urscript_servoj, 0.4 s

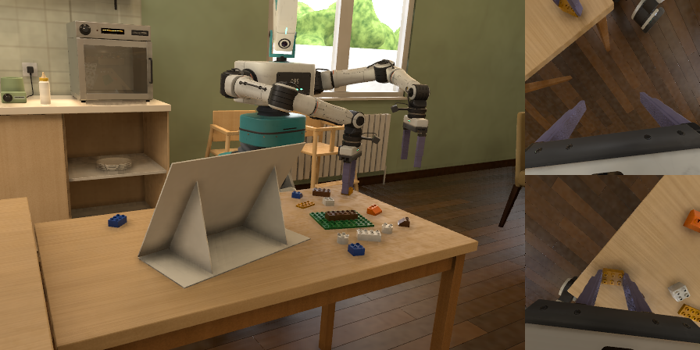R joints 87 12 -104 86 -92 75 57, 452 -11 19, 0 0 -100, 31 -95 0, 46. L joints 106 33 -118 75 -72 76 -95, 560 239 118, 0 0 -100, -75 66 0, 128. Torso joints 272. Base. Camera 1369 -1368 482, -69 68 -26, 70 72 4
servoj([1.5172, 0.2042, -1.8135, 1.4979, -1.6046, 1.3145, 0.9928]) # right
rq_move(162) # right
servoj([1.8515, 0.5798, -2.0519, 1.3047, -1.2512, 1.3277, -1.6594]) # left
rq_move(0) # left
set_torso([0.272])
set_base([0.000, 0.000, 0.0000])

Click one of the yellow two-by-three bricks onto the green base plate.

servoj([1.5274, 0.2162, -1.8061, 1.5084, -1.5969, 1.3226, 1.0023]) # right
rq_move(182) # right
